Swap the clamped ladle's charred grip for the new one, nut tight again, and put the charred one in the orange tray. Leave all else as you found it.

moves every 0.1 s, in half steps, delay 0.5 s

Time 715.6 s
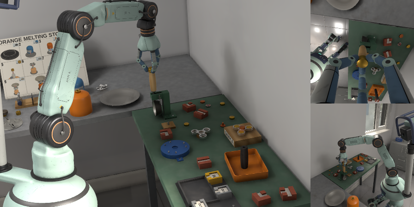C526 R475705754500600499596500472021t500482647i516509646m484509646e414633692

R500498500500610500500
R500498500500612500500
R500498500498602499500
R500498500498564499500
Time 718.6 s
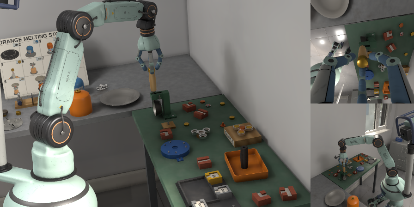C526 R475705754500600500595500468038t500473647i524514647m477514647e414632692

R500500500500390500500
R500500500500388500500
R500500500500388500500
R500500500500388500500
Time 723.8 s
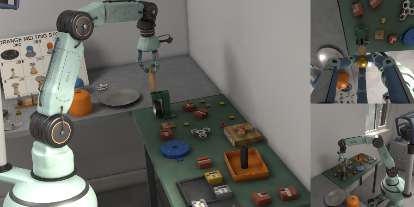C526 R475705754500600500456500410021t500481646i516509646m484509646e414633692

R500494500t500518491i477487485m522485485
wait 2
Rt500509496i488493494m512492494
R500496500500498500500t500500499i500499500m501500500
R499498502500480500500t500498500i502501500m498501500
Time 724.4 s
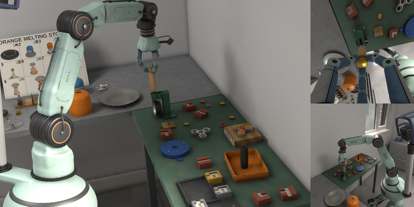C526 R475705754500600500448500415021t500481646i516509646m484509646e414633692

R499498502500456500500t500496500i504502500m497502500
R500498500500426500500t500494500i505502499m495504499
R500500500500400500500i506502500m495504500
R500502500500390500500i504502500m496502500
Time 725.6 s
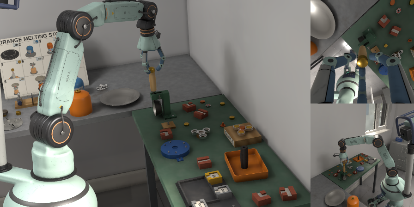C526 R475705754500600500565500424037t500474646i524514646m477513646e414632692

R500500500500390500500
R500500500500388500500
R500500500500390500500
R500500500500390500500
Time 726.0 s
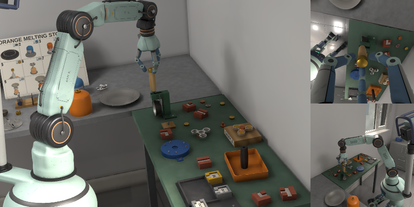C526 R475705754500600500600500498038t500473647i524514646m477513646e414632692

R500500500500390500500
R500500500500388500500
R500500500500390500500
R500500500498392499500
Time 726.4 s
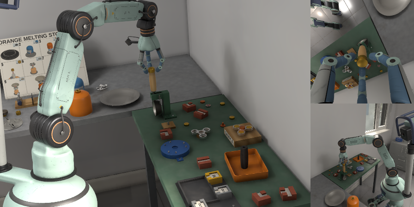C526 R475705754500600500568500573038t500473647i524514646m477513646e414633692

R500500500498390499500
R500500500500388500500
R500500500500390500500
R500500500500390500500
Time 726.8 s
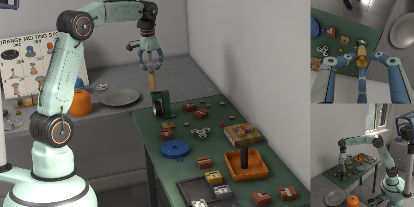C526 R475705754500600500481499598038t500473647i524514646m477513646e414633692

R499500502500388500500
R500500500500388500500
R500500500500392500500t500507500i495497500m505497500
R500500500500414500500t500513500i490494500m510494500
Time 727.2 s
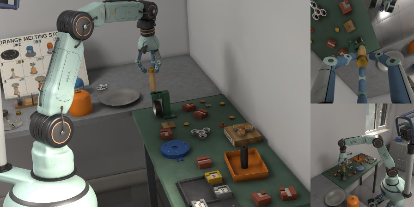C526 R475705754500600500420500561038t500473647i524514646m477513646e414633692

R500500500500440500500m510494500
R500500500500470500500t500506500i496497500m504498500
Rt500505497i496497497m505498497
Rt500513493i486491492m515492491
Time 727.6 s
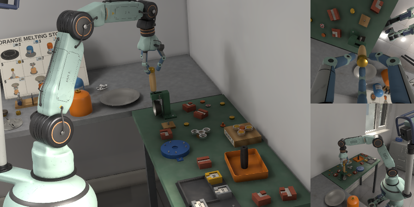C526 R475705754500600500402500482038t500473647i524514646m477513646e414633692

R498502499500508500500t500520489i478486486m524487485
R498500499500546500500t500522488i476485484m525486484
R498498499500588500500
R498498499500606500500
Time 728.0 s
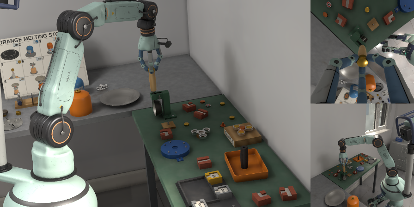C526 R475705754500600500416500446024t500481648i517511647m482510648e414633692

R498498499500610500500m523486485
R498498499500614500500
R498498499500612500500
R498498499500610500500
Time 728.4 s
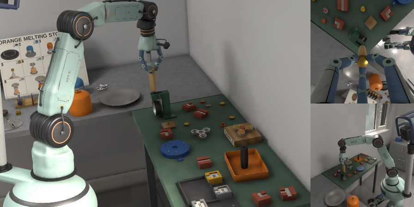C526 R475705754500600500405500468021t500482647i517509646m485509646e414633692

R498498499500612500500
R497498501500612500500
R497498501500612500500
R497498501502610501500
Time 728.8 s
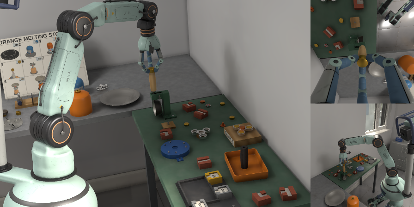C526 R475705754500600500412500548021t500482647i517509646m484509646e414633692

R497498501502612501500
R499498502500612500500
R499498502500612500500
R499498502501610498500
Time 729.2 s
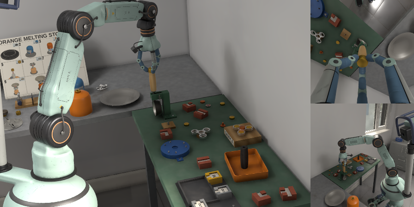C526 R475705754500600499486501599021t500482647i517509646m484509646e414633692

R499498502501612498500
R499498502502610501500i476487485m523485485
R499498502502610501500
R499498502500610500500
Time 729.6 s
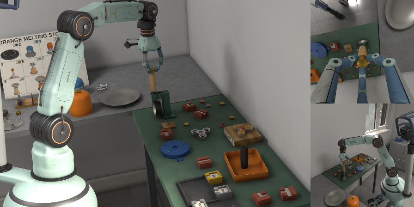C526 R475705754500600500556501583021t500482647i516509646m484509646e414633692

R500498500500612500500
R500498500501610498500
R500498500501610498500
R500498500500610500500
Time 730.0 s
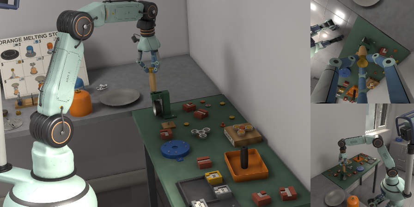C526 R475705754500600500599500514021t500482647i516510646m484509646e414633692

R500498500500610500500
R500498500500612500500
R500496500500610500500
R500496500500610500500
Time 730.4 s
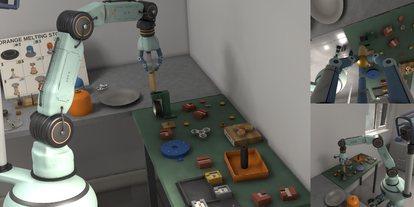C526 R474705754500600500570500428021t500482647i516510646m484509646e414633692

R500498500501604498500
R498498499501564498500i477485485m524485484
R498496499500522500500
hold
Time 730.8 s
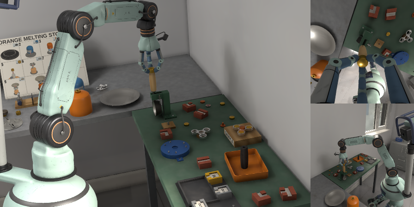C526 R475705754500600500505500400021t500482647i516510646m484509646e414633692

hold
R500500500500500500500t500511495i487492493m512492493
R500502500500498500500t500501500i499500500m501500500
R500502500500480500500t500498500i502501500m498501500
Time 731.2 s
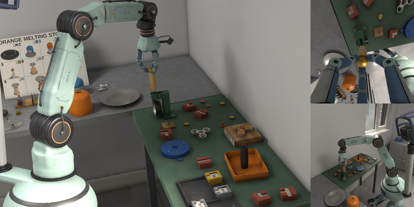C526 R475705754500600500448500415021t500482647i517510646m484509646e414633692

R500502500500454500500t500496500i503502500m497502500
R500502500500426500500t500492500i507503500m494504500
R498502499500402500500t500492499i507503500m493504500
R498500499500392500500t500495499i504502500m496502500
R500500500500390500500t500499500i501500500
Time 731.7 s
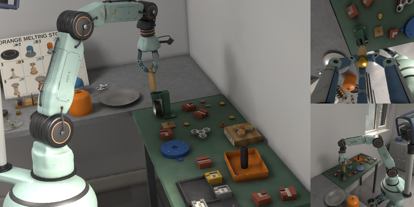C526 R475705754500600500453500412024t500481647i518511647m483510647e414633692

R502500501500390500500
R501500498500390500500
R501500498500392500500
R500500500500390500500
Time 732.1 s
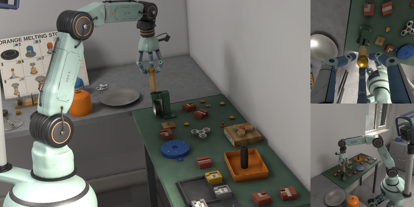C526 R474706754500600500508500400038t500473647i524514646m477513647e414633692

R500500500498390499500
R500500500498390499500
R500500500500390500500
R500500500500388500500
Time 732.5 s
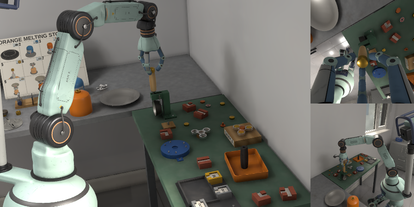C526 R475706754500600500579500439038t500473647i524513646m476514647e414633692

R500500500499390502500
R500500500499390502500
R500500500500390500500
R500500500500394500500t500507500i495498500m505497500
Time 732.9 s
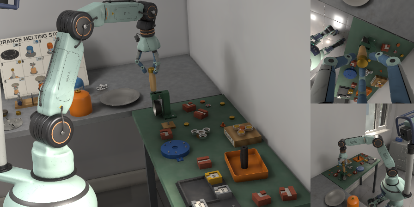C526 R475706754500600500598500517038t500473647i524513646m476514647e414633692

R500500500500416500500t500513500i490495500m510494500
R500500500500440500500i490495500m510494500
R500500500500468500500t500503500i496498500m505497500
Rt500506497i496497498m506497497
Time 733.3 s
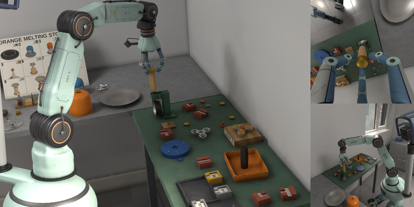C526 R475706754500600500553500585038t500473647i524513646m476514647e414633692

Rt500515492i486491491m517491490
R499502502500506500500t500522488i477486484m526486483
R499500502500542500500t500525486i474484481m528484480
R499498502500580500500i474485483m528484481
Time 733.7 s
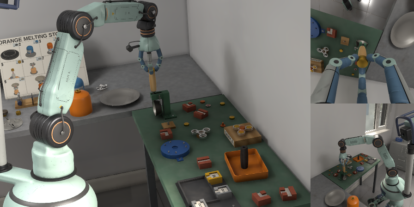C526 R475706754500600500500500600024t500481648i517510647m482510648e414633692

R499498502500596500500
R499498502500600500500t500524487
R499498502500600500500
R500498500501600498500
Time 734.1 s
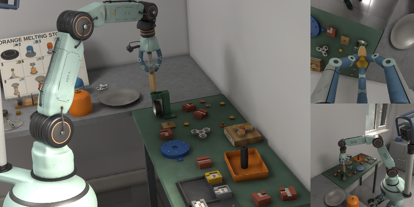C526 R475706754500600500504500600021t500482647i516509646m483510647e414633692

R500498500501600498500
R500498500500600500500
R502498501502600501500
R500498500500598500500
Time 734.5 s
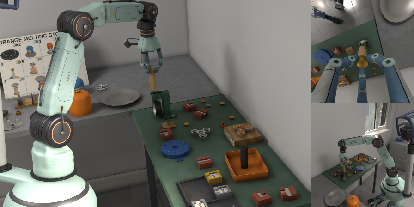C526 R474706754500600500569501572021t500482647i516509646m484510646e414633692

R500498500500598500500
R500498500500598500500
R500498500501588498500
R500498500501578498500t500518491i479489488m519485487
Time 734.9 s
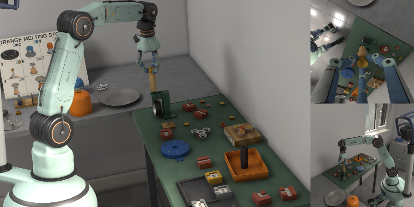C526 R474706754500600500600500505021t500483647i516509646m484510646e414633692

R502498501500566500500m518483487
R502498501500556500500t500520490i474490485m520481485
R500498500500546500500t500517491i479491488m517485488
R500498500500540500500t500519490i477489486m520484486
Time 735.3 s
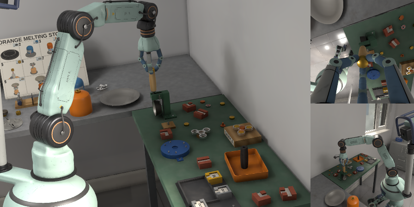C526 R474706754500600500578500437021t500483647i517508646m485511646e414633692

R500498500500532500500t500521489i474488484m523482484
R501498498500528500500t500524487i472487481m525480481
R501498498500526500500i471487481
R500498500500524500500
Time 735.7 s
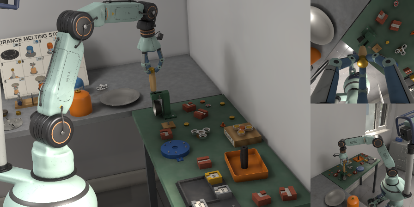C526 R474706754500600500541500409021t500482647i517509646m484510646e414633692

R500498500500522500500i471488481
R500498500500522500500
R501498498500522500500
R501498498500520500500t500523487i470489481m523478481
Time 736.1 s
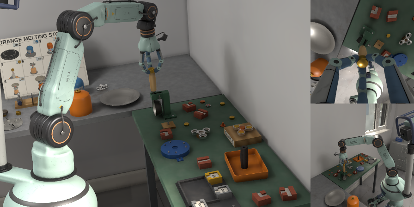C526 R475706754500600500518500402021t500482647i517508646m485511646e414633692

R501498498500518500500
R501498498500516500500
R500498500500512500500i469492482m522476481
hold
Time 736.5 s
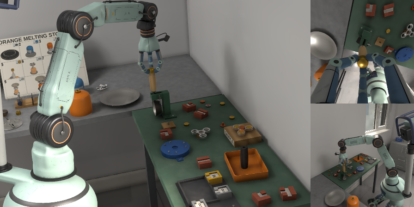C526 R474706754500600500501500400021t500483647i518508646m485511646e414633692

Ri469493482m521474481
R498498499
Rt500518491i477492487m520481486
Rt500506498i491498497m506493497
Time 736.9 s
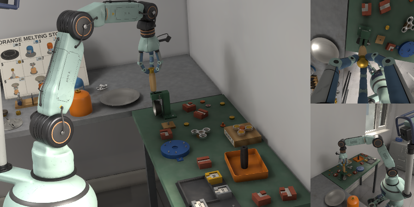C526 R475706754500600500489500401021t500482647i518506646m486513646e414633692

Rt500499500i501501500m499501500
Rt500497500i502502500m497501500
Rt500496499i503503499m495502499
Rt500487499i509509500m488504500
Rt500489499i510510500m490502500
Rt500493500i505506501
Rm497499500
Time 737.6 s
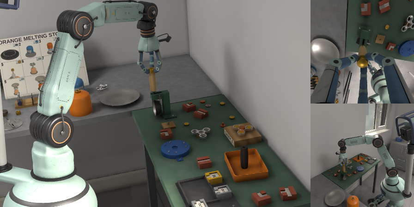C526 R475706754500600500488500401023t500481647i519506647m485514647e414633692

hold
R500498500t500494500i504503500m494503500
R500488500t500488500i509506500m490506500
R500474500
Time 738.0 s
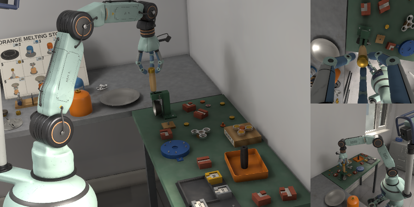C526 R474706754500600500488500401046t500469646i528515646m475517647e414633692

R499456497501498498500
R496442494503496497500m497501500
R485448482510492491500
R473462469517488483500
R465470462522486478500
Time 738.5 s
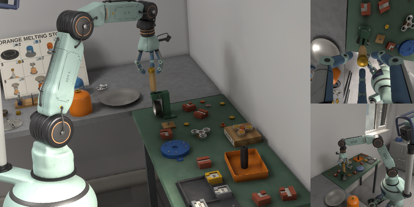C526 R474705754500600500488500401056t500463647i531518647m469518647e414632692

R465474462523484476500
R468478463521484476500
R470480466519486477500
R475486474513490481500
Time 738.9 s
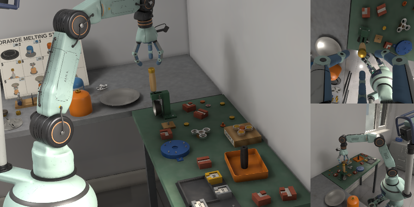C526 R473693752505600506493506400069t500457647i537521647m463521647e406627684

R484490484508494488500
R494496494504496495500
hold
hold
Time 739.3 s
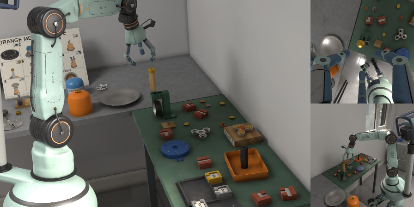C526 R466688745519596522505522402069t500457647i537521647m463521647e392621671

hold
hold
hold
R500502500
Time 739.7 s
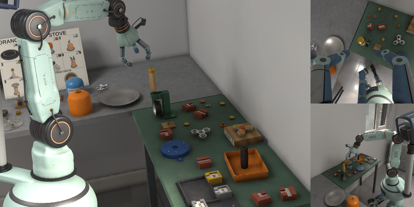C526 R463686741527591531513528405069t500457647i537521647m463521647e383620662

hold
hold
hold
hold
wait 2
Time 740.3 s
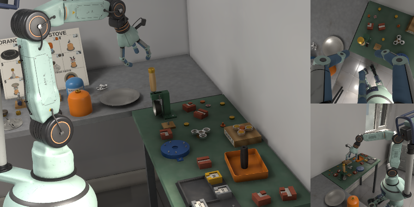C526 R463686741527591530513528405069t500457647i537521647m463521647e383620662

hold
hold
hold
hold
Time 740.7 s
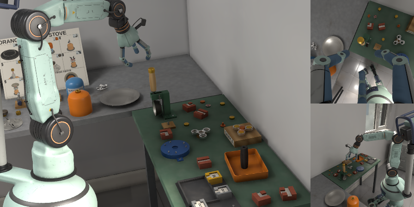C526 R463686741527591530513528405069t500457647i537521647m463521647e383620662

hold
hold
hold
hold
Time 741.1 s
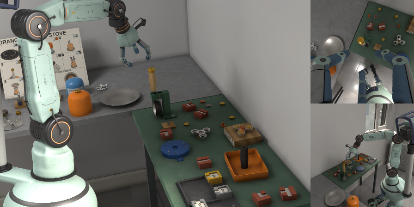C526 R463686741527591530513528405069t500457647i537521647m463521647e383620662

done
